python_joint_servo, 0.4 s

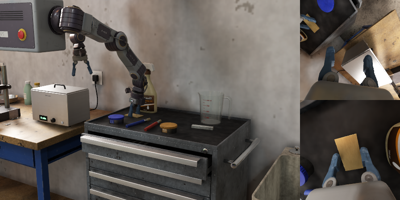R joints 75 8 -2 40 -20 -34 99, 460 -233 124, 2 21 -98, 100 -7 0, 49. L joints 116 -3 56 105 42 -16 54, 313 -19 339, -2 -13 -99, -60 80 -9, 72. Torso joints 779. Base. Camera -1071 -1261 603, 83 51 -22, 52 -85 0
right.servo_j([1.302, 0.132, -0.042, 0.699, -0.349, -0.586, 1.726])
right.gripper.move(0.049)
left.servo_j([2.021, -0.045, 0.978, 1.832, 0.736, -0.272, 0.948])
left.gripper.move(0.072)
torso.move(0.779)
base.move(0.000, 0.000, 0.000)

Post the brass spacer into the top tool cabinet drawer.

right.servo_j([1.296, 0.130, -0.041, 0.698, -0.347, -0.580, 1.725])
right.gripper.move(0.039)
left.servo_j([2.023, -0.044, 0.979, 1.835, 0.737, -0.273, 0.949])
